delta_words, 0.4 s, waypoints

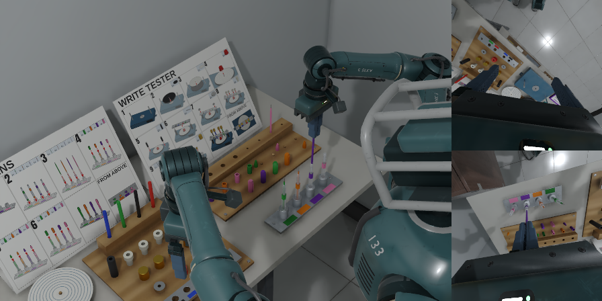R 182 1047 1224, 0 100 0, -72 0 -69, 2. L -102 931 766, 0 100 0, -27 0 -96, 110. Base. Camera 2134, -3 67 74, 100 4 0

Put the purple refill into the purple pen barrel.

R down 63 tipaway 0 close 2 L right 0 B500500500
